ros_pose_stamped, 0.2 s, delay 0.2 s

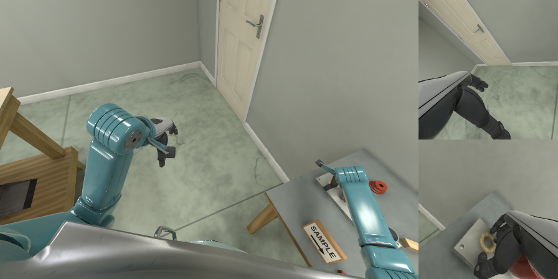R 454 -458 13, 0 0 -100, 55 -83 0, 32, tips 15 14 108, 16 79 109, 6 44 74. L 368 180 268, 0 0 -100, -100 0 0, 96, tips 15 12 123, 21 -106 124, 4 -106 125. Base. Camera 107 12 675, 60 10 -80, 16 -99 0
right_pose: {position: {x: 0.4544, y: -0.4576, z: 0.0128}, orientation: {x: -0.958, y: -0.288, z: 0.000, w: 0.001}}
right_gripper: {position: 0.0320}
right_thumb: {thumb_x: 0.0155, thumb_y: 0.0144, thumb_z: 0.1081}
right_index: {index_x: 0.0156, index_y: 0.0793, index_z: 0.1086}
right_middle: {middle_x: 0.0064, middle_y: 0.0436, middle_z: 0.0742}
left_pose: {position: {x: 0.3679, y: 0.1802, z: 0.2678}, orientation: {x: -0.707, y: 0.707, z: 0.000, w: 0.000}}
left_gripper: {position: 0.0960}
left_thumb: {thumb_x: 0.0151, thumb_y: 0.0120, thumb_z: 0.1231}
left_index: {index_x: 0.0212, index_y: -0.1057, index_z: 0.1242}
left_middle: {middle_x: 0.0041, middle_y: -0.1062, middle_z: 0.1253}
base: {forward: 0.0000, left: 0.0000, turn_left: 0.000}

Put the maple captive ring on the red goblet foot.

right_pose: {position: {x: 0.4539, y: -0.4577, z: 0.0111}, orientation: {x: -0.958, y: -0.288, z: 0.002, w: 0.001}}
right_gripper: {position: 0.0248}
right_thumb: {thumb_x: 0.0165, thumb_y: 0.0194, thumb_z: 0.1060}
right_index: {index_x: 0.0166, index_y: 0.0743, index_z: 0.1076}
right_middle: {middle_x: 0.0064, middle_y: 0.0437, middle_z: 0.0739}
left_pose: {position: {x: 0.3681, y: 0.1800, z: 0.2677}, orientation: {x: -0.707, y: 0.707, z: 0.000, w: 0.000}}
base: {forward: -0.0001, left: -0.0001, turn_left: 0.000}
